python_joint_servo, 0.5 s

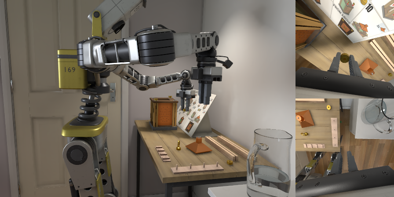R joints 92 50 -82 101 -87 99 29, 450 -224 1087, 0 0 -100, 38 -92 0, 16. L joints 50 41 -42 85 -122 104 68, 498 298 955, 1 0 -100, 65 -76 0, 25. Torso joints 486. Base. Camera 218 -959 1199, 4 99 -14, 100 -4 2
right.servo_j([1.603, 0.864, -1.428, 1.764, -1.516, 1.727, 0.511])
right.gripper.move(0.016)
left.servo_j([0.874, 0.724, -0.727, 1.483, -2.123, 1.816, 1.179])
left.gripper.move(0.025)
torso.move(0.486)
base.move(0.000, 0.000, 0.000)

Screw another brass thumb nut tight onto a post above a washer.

right.servo_j([1.601, 0.863, -1.429, 1.763, -1.517, 1.727, 0.511])
left.servo_j([0.867, 1.101, -0.698, 1.683, -1.846, 1.816, 1.480])
left.gripper.move(0.012)
